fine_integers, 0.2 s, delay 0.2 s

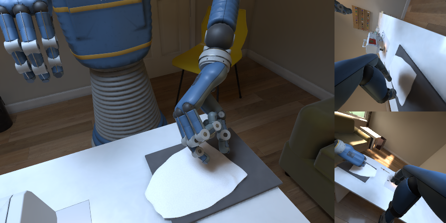R 690 -229 1061, 0 0 -100, 100 0 0, 154, tips 26 -17 196, 37 167 199, 7 168 200, -22 168 194. L 966 99 831, 70 9 -71, -13 99 0, 18, tips 27 -44 198, 28 -106 200, 11 -70 120, -18 -65 106. Camera 1330 -139 1285, -76 25 -60, 36 93 -7
68999,-22881,106119,-22193,-22198,18,15360,2631,-1732,19637,3711,16702,19851,696,16783,19960,-2207,16840,19372,96624,9903,83120,-1517,23547,639,1807,2694,-4404,19787,2789,-10626,20022,1097,-6975,11983,-1842,-6470,10631

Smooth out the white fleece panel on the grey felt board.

68985,-22751,106208,-22194,-22203,19,15360,2630,-1731,19637,3712,16702,19851,695,16783,19960,-2208,16840,19372,96737,10576,81674,-1332,24430,269,1784,2760,-4368,19792,2718,-10628,19953,1088,-6942,11909,-1869,-6456,10620
